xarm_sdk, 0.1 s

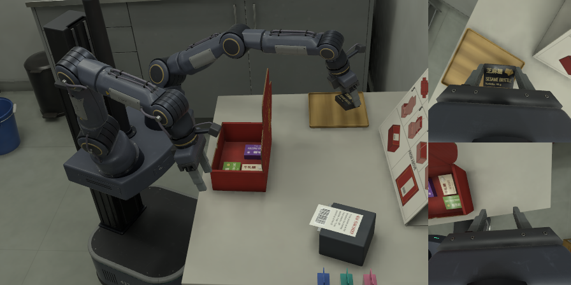R 526 -314 980, 24 8 -97, 32 -95 0, 60. L 720 287 900, 24 27 -93, 75 -66 0, 69. Base. Camera 1131 -1152 1885, -44 66 -61, 87 48 -10
right.set_servo_cartesian([526.3, -314.2, 980.4, -179.9, -14.6, 18.3])
right.set_gripper_position(461)
left.set_servo_cartesian([720.4, 286.8, 899.9, -179.8, -20.9, 48.3])
left.set_gripper_position(532)
base.move(0.0, 0.0, 0.0)

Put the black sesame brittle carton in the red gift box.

right.set_servo_cartesian([525.8, -314.5, 980.6, -179.9, -14.6, 18.3])
left.set_servo_cartesian([699.1, 279.5, 926.8, -180.1, -20.9, 47.9])
left.set_gripper_position(514)
